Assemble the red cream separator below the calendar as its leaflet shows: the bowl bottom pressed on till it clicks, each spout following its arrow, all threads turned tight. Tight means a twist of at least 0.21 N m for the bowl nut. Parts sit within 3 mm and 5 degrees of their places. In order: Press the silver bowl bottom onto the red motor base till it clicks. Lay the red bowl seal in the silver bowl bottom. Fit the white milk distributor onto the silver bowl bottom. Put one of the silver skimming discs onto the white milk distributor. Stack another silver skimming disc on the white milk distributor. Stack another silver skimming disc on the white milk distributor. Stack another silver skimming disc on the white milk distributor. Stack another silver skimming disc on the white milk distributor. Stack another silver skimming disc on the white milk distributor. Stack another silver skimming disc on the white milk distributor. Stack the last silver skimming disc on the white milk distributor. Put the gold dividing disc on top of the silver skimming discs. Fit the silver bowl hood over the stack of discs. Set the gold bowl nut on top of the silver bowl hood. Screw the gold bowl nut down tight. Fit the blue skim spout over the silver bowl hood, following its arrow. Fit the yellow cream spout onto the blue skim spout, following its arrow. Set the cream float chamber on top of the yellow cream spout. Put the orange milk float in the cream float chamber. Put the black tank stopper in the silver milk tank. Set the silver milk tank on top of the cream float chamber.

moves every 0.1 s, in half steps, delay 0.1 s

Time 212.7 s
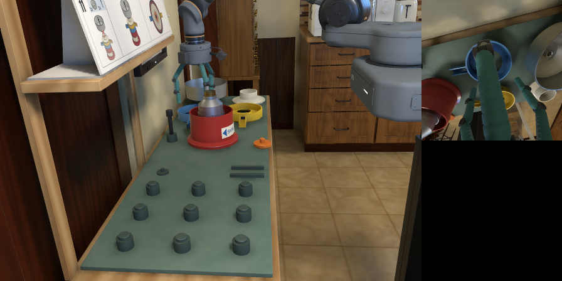C522 R485594562500600500466500594121e528490536

R522492496498568500460
R521494494500570500460
R521494494500570500460
R523496494500570500460
R525500493498564500460
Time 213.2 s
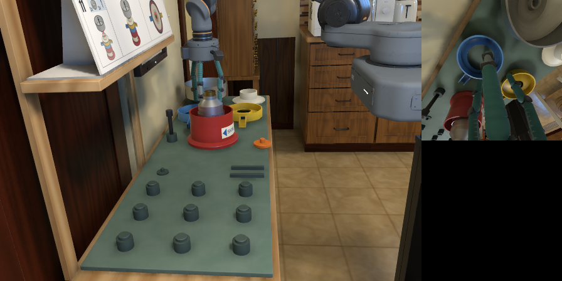C522 R491591561500600500531500595077e532483535

R521502494500554500460e514490501
R514508497500532500465e509498504
R506510499500514500500
hold
hold
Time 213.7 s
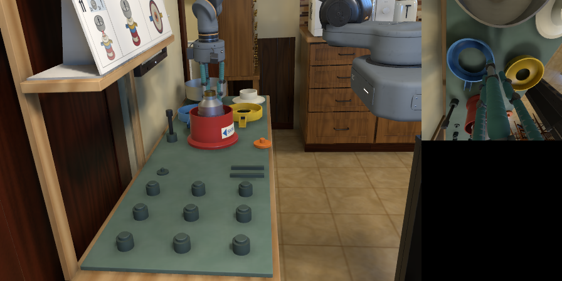C522 R495593560500600500561500579032e534481535

hold
hold
R500512500
R500524500
R500528500
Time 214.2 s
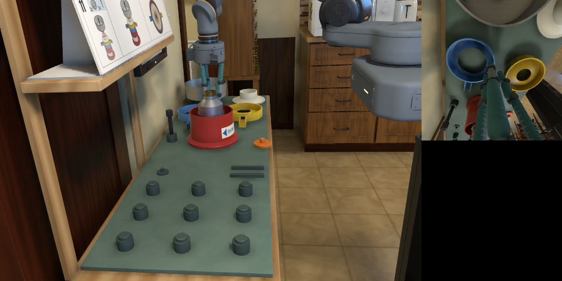C522 R495595560500600500561500580029e534482536

R500524500
R500518500
R498512500
R498506500
hold
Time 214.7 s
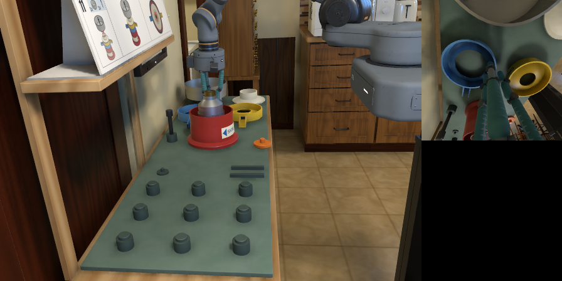C522 R495600560500600500561500580029e532485537

hold
R500502500500500500472
hold
hold
hold
R500500500
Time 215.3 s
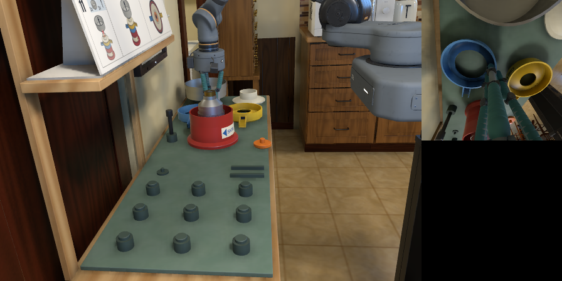C522 R495600560500600500560500580013e532485537

hold
hold
hold
R500492500
R500478500
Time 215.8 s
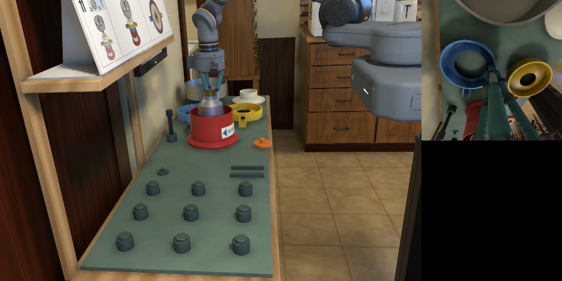C522 R495600560500600500561500580010e532486537

R501458496
R504438487
R507426472
R512418455
R517418440
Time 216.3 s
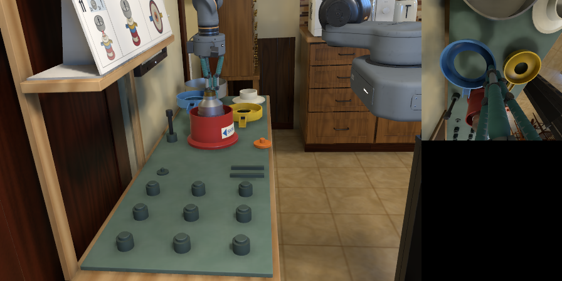C522 R496585556499600501560500580010e536477532

R521422429
R524430420
R523438416
R524444412
R526448408
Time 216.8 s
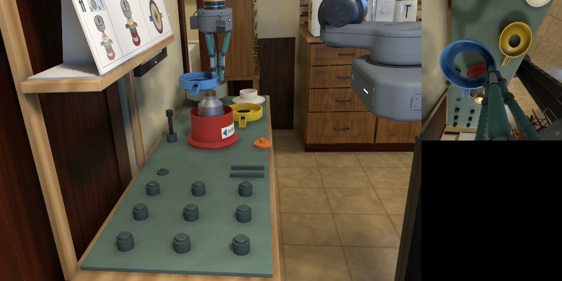C522 R502566536499600501560500580010e547461517

R527452405
R527460403
R526472410
R520488423
R513506449
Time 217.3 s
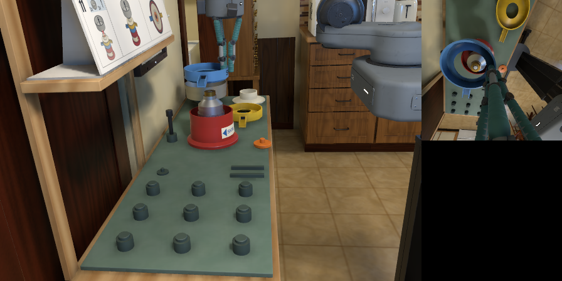C522 R509555512499600502560499580010e559453502

R506522477
R501524494496500499500
R500518500
R500510502
hold
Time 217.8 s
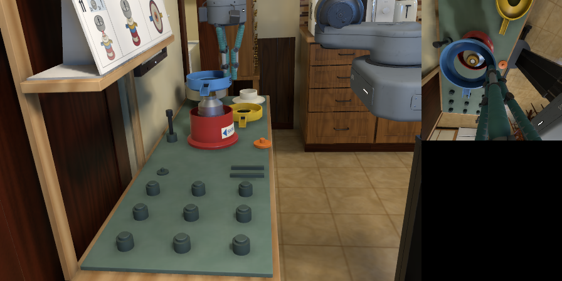C522 R510560507501600500560500580010e558453499

hold
R500500500
hold
R500504498502502500500
R500512498502504500500
R500516498
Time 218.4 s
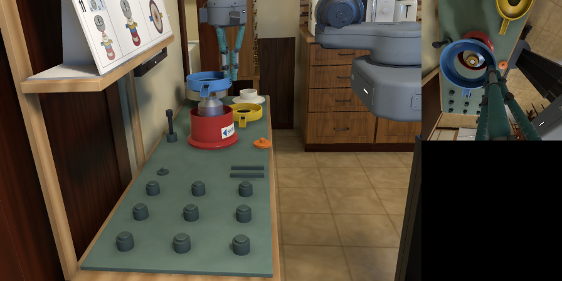C522 R510561507500600500561500579010e558453499

R498514500502502500500
R500518500
R500534500500500500500
R500544500
R500544502
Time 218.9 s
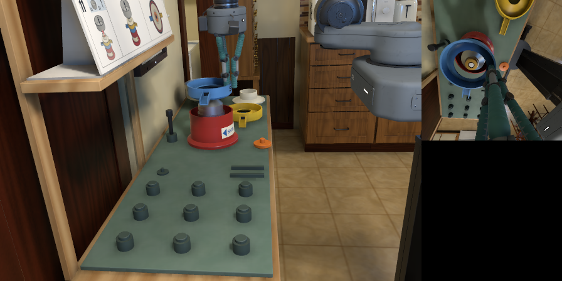C522 R510567507501600501562498578010e553454499

R500538500
R500530500
R500524500
R500518500
R500512500
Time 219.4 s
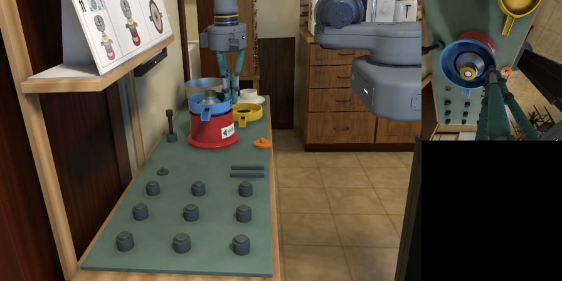C522 R510577507501600501562498578010e546457501

R500508500
R500504500
hold
hold
R500502500500500500510
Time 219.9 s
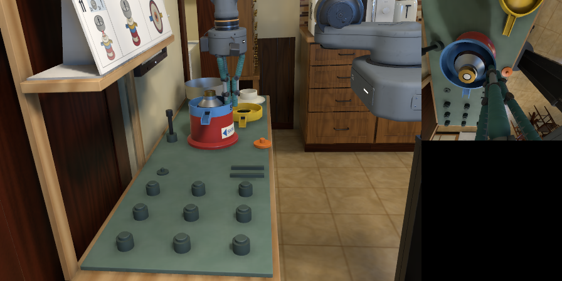C522 R510579507501600501562499578010e545458501

hold
hold
hold
hold
hold
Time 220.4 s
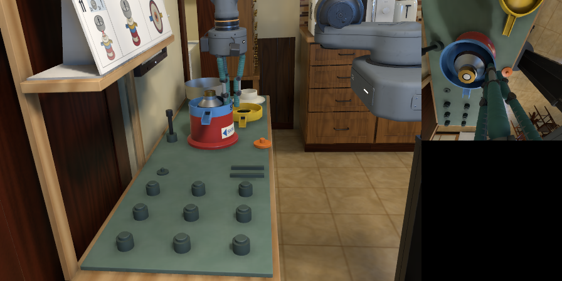C522 R510579507501600501562499578020e545458501

R500494500
R500486500
R500474500
R500462500e531490500
R500454500
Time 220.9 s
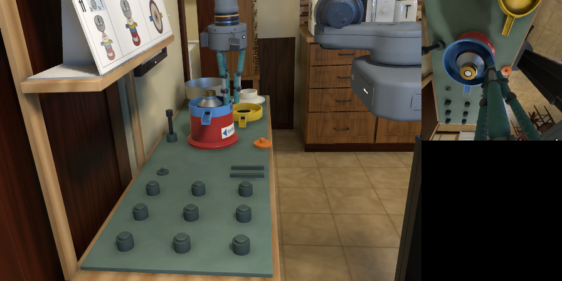C522 R510575507501600501562499578020e547456501

R502454500
R500466500
hold
R498498500
hold
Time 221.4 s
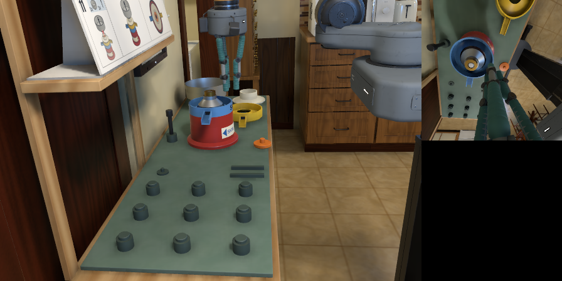C522 R510566507501600501562499578020e554454500

hold
R504494509500498500540
R506492523500496500540
R512500543500492500540
R517512560500486500540
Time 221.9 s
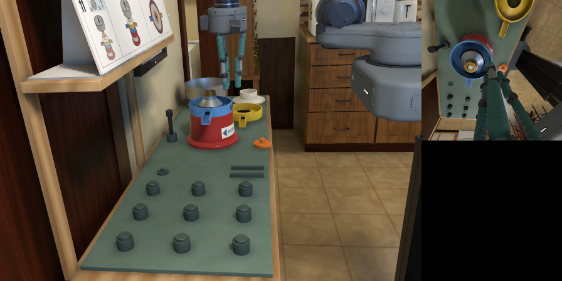C522 R511565510501600501560499580031e555454501

R520526576500480500540
R522536587500476500540
R525540591500472500540
R525542589500470500540
R524546587500468502540
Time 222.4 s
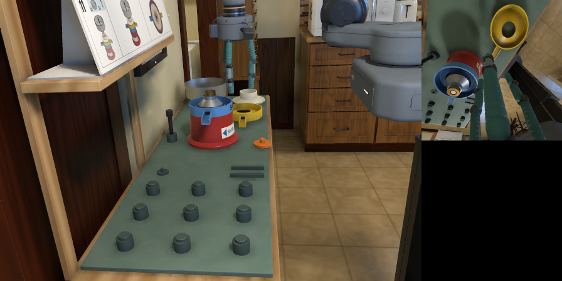C522 R517574532501600500542500591075e554457514

R522550587500470502540
R524552585502472502540
R521554580502474502500
R518550562502480500500
R512542543502488500500
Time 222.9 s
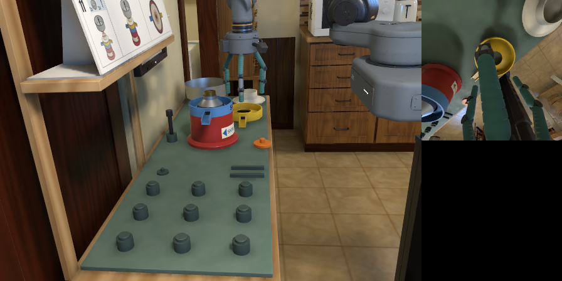C522 R522588554500600499517500599119e552466532

R506534523
R502526510502498502500
R500518502
R500512498
R500506498
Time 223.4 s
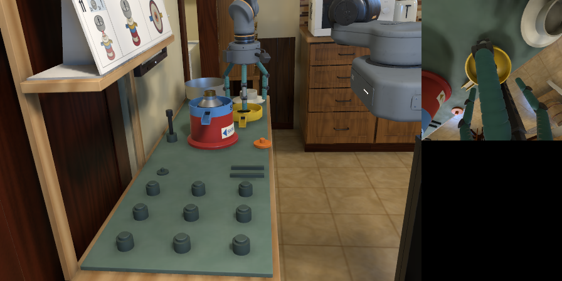C522 R524595558500600500512500599128e550472539

hold
hold
R498494500498528500500
R498490500498556500500
R498490498500568500500
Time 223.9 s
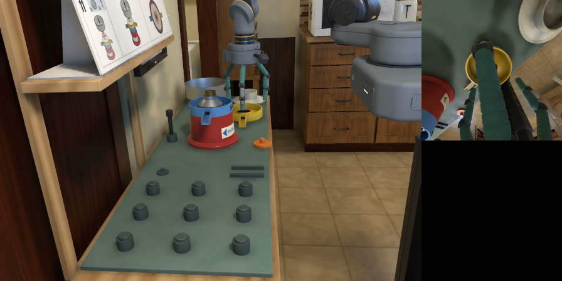C522 R523595558500600500526500597128e549472539

R497492496500568500500
R495494497500568500500
R493498495500566500500
R493504495500566500500
R495508497500562500500
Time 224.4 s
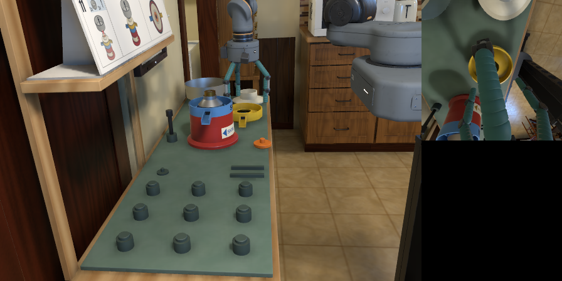C522 R522594557500600500578500562128e548471537

R498510498500542500500
R500510500500520500500
hold
R500502500
hold
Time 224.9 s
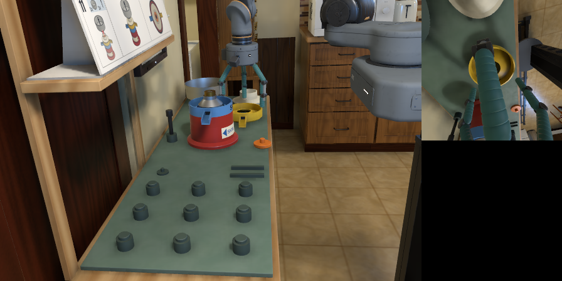C522 R522596557500600500592500539128e546472537

R500500500500500500500
R500502500
R502512500
R502522500
R502524502
R500522502
